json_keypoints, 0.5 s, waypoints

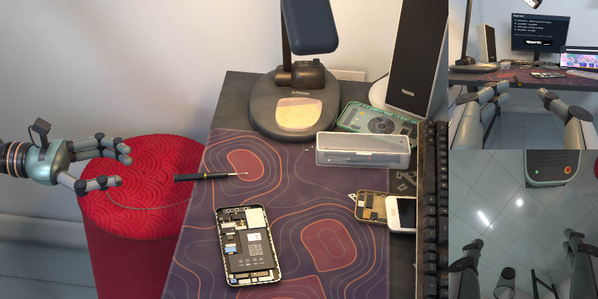R 433 -237 65, 0 0 -100, 0 100 0, 126, tips 0 -75 146, 12 74 147, -12 74 147. L 287 499 28, 70 71 2, 71 -70 0, 45, tips 0 31 146, 12 -31 147, -12 -30 147. Camera 1127 124 826, -63 44 -65, 58 81 -1
{"right": {"points": [432.7, -237.2, 184.5, 432.5, -310.4, 64.6, 432.5, -164.3, 64.4], "thumb": [0.0, -74.9, 145.6], "index": [11.5, 73.6, 146.7], "middle": [-11.5, 73.6, 146.7]}, "left": {"points": [202.2, 413.6, 25.3, 309.7, 475.9, 28.4, 263.8, 521.5, 28.2], "thumb": [0.0, 31.3, 145.5], "index": [11.5, -30.7, 146.6], "middle": [-11.5, -30.2, 146.7]}}

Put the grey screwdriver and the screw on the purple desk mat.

{"done": true}
